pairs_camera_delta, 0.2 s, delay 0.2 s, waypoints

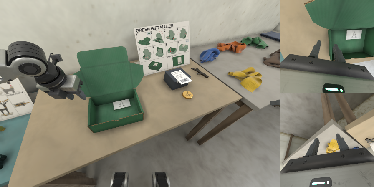R 680 51 505, 11 17 98, -98 -15 13, 55. L -258 13 431, 0 44 90, 100 0 0, 40. Base. Head 0 49. Camera 485, 0 -66 -75

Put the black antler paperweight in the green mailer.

R: position x=-2 y=-2 z=+3 rotation rx=-0.1 ry=+0.0 rz=+0.0 | L: position x=-1 y=+0 z=+0 | base forward=+37 left=+6 turn_left=+17.0
